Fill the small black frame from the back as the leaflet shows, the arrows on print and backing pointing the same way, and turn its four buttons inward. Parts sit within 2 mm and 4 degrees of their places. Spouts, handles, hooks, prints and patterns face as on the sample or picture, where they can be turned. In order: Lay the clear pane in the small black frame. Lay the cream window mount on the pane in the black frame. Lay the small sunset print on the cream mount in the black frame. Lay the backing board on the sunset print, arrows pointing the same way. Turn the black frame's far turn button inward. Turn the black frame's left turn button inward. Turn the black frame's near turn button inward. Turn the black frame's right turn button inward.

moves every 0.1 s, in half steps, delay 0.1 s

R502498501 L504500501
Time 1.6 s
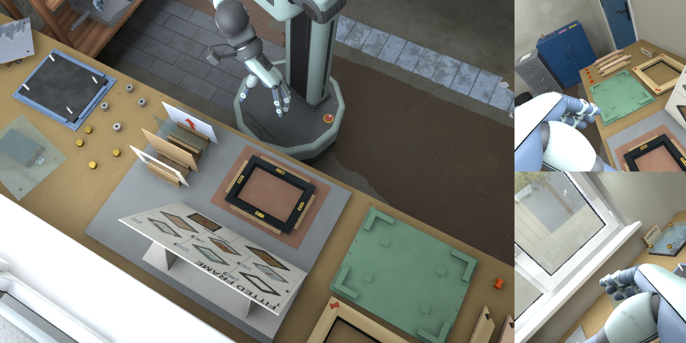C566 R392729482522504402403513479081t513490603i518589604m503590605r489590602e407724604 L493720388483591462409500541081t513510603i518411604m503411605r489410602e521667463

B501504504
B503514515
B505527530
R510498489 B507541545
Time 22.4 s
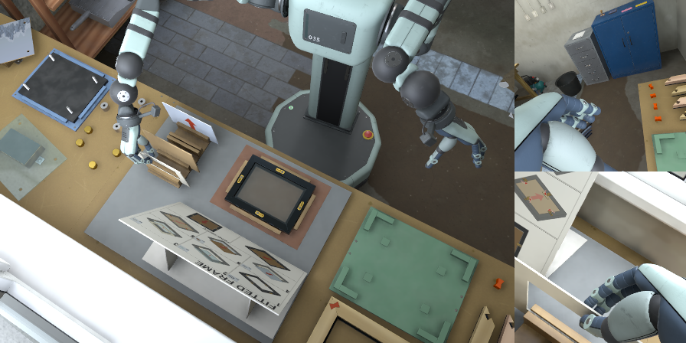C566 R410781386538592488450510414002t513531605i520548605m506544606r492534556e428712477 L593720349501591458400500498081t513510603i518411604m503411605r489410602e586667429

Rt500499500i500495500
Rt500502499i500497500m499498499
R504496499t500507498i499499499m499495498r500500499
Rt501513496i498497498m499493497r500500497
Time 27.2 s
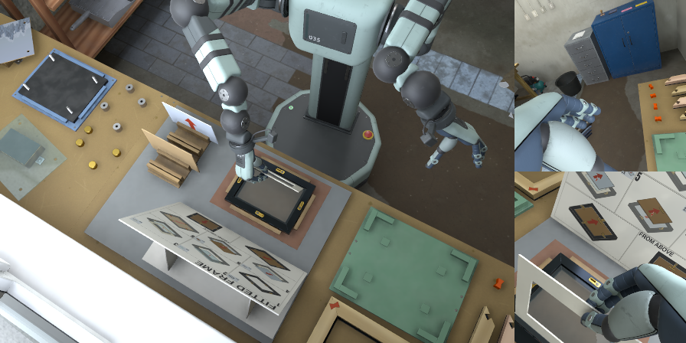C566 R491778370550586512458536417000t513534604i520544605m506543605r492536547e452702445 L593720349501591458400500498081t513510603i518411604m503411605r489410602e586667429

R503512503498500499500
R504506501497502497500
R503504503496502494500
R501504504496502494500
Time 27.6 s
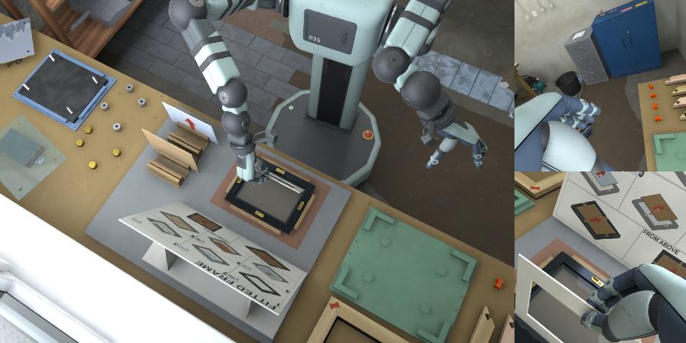C566 R492781370551586511459535416000t513534604i520544605m506543605r492536547e451704445 L594720349500591458400500498081t513510603i518411604m503411605r489410602e586667429

R499506508498502495500
R499504508498502495500
R499504510498500495500
R500504511
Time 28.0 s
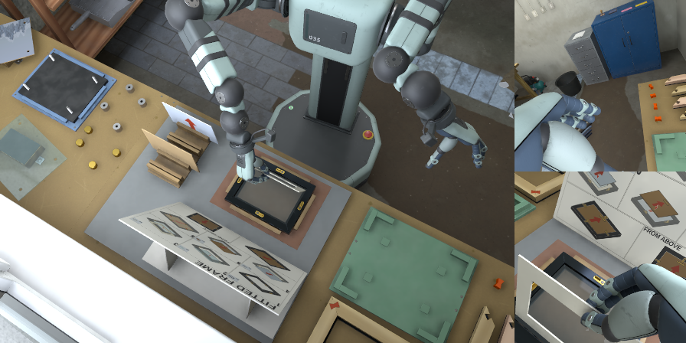C566 R492782371555583508460534415000t513534604i520544605m506543605r492536547e448706447 L594720349501591458400500498081t513510603i518411604m503411605r489410602e586667429

R503502510500498500500
hold
hold
hold
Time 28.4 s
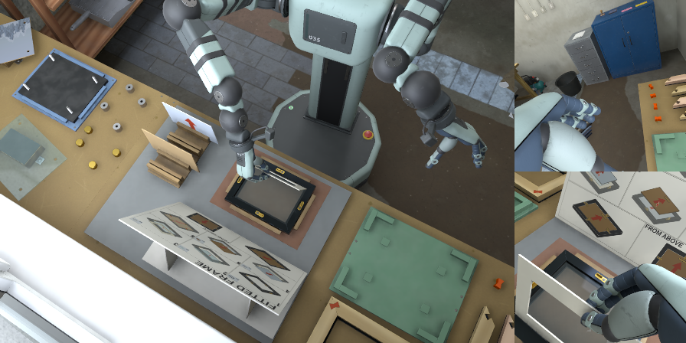C566 R492783372555583508461535415000t513534604i520544605m506543605r492536547e447706448 L593720349501591458400500498081t513510603i518411604m503411605r489410602e586667429

R499500502t499507497i499498499m499496498
R498500499t499500500i500499500m500499500
R497502497t500499500i500501500m500501500
R497502497
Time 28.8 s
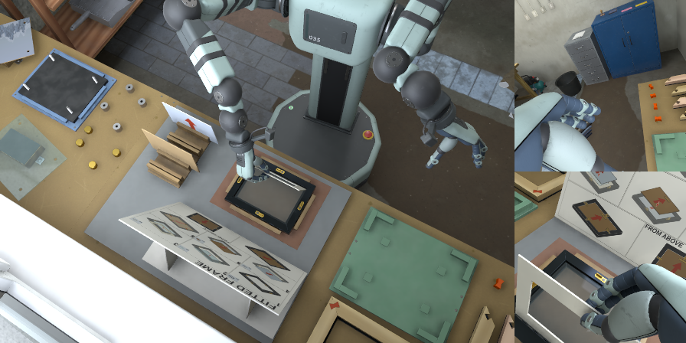C566 R492783372555583508461535415000t513532605i520545605m506543606r492536547e447706448 L594720349501591458400500498081t513510603i518411604m503411605r489410602e586667429

R496504494499500502500t500500499i500502500m500501500
R496506494501502503500t500499500m500501500
R496512494506504506500t500495500i500505500m500506500
R496518492511504510500t500492500i500508500m500511499r500499504
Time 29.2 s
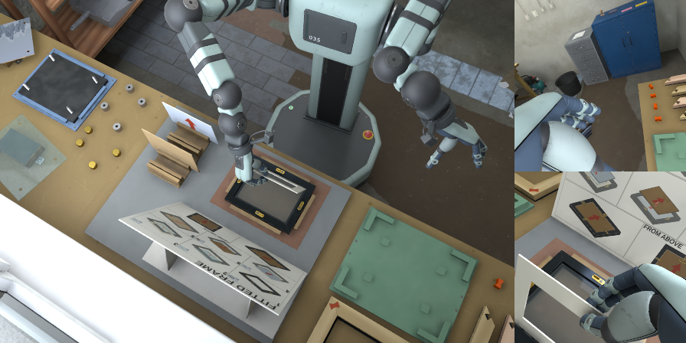C566 R491784370554584508459535415002t513531604i520547605m506545606r492536547e448707447 L593720349501591458400500498081t513510603i518411604m503411605r489410602e586667429

R496524488513504517500t500489500i500511500m500513499
R495530485514502522500t500492500i500509500m499509500r500499504
R491536482510496525500
R492542480510492527500i500502500r500500502
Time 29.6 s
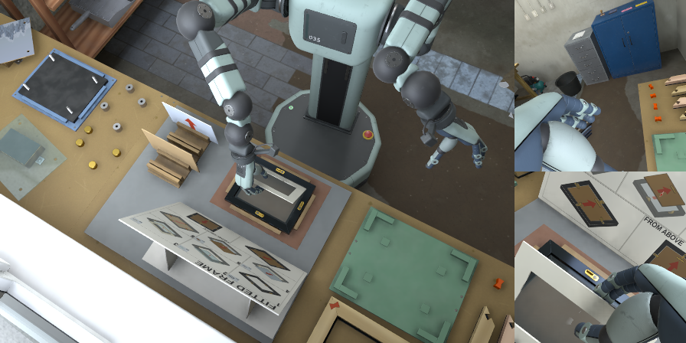C566 R489790367543589515453536419024t513521604i520558605m506558605r492535551e455707440 L594720349501591458400500498081t513510603i518411604m503411605r489410602e586667429

R493546483510490525500r500500503
R496544486512490521500r500499503
R495532485510492518500r500499503
R494522487507494515500
